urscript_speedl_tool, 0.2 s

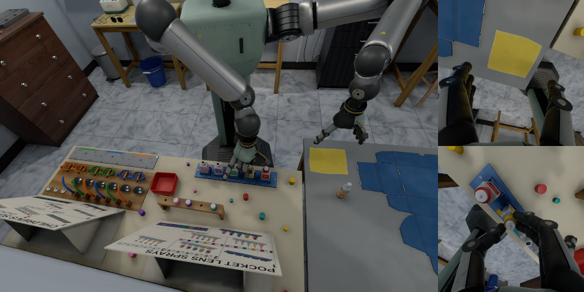R 27 700 429, 0 100 0, -71 0 -70, 16, tips 0 -18 145, 23 12 147, 0 16 147, -23 100 131. L 366 667 500, 0 100 1, -100 0 -5, 126, tips 0 76 145, 23 -74 147, 0 -74 147, -23 -74 147. Base. Camera 1557, -9 79 60, 99 12 0

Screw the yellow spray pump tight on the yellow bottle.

speedl(in_tool([0.002, -0.017, 0.001, 0.00, -0.01, 1.82]), a=5) # right
rq_move(228) # right
set_thumb([0.000, 0.008, -0.001]) # right
set_index([0.000, -0.001, -0.001]) # right
set_middle([0.000, -0.005, -0.001]) # right
set_ring([0.000, 0.000, 0.000]) # right
speedl(in_tool([0.000, 0.000, 0.000, 0.00, 0.00, 0.00]), a=5) # left
rq_move(0) # left
set_thumb([0.000, 0.000, 0.000]) # left
set_index([0.000, 0.000, 0.000]) # left
set_middle([0.000, 0.000, 0.000]) # left
set_ring([0.000, 0.000, 0.000]) # left
set_base([0.000, 0.000, 0.00])
